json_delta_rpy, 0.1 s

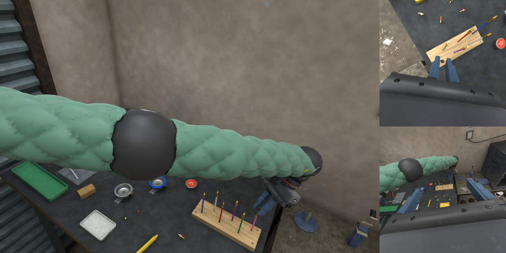R 637 -120 560, 53 78 -34, 83 -55 5, 110. L 954 258 138, -49 -10 -87, -21 98 0, 15. Camera 648 -154 727, 12 83 -54, 99 -11 6

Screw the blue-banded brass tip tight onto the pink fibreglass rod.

{"right": {"position": {"x": -0.4, "y": 0.2, "z": 0.2}}, "left": {"position": {"x": -0.8, "y": 0.5, "z": 0.2}, "rotation": {"roll": 0.1, "pitch": -0.3, "yaw": 12.6}}}
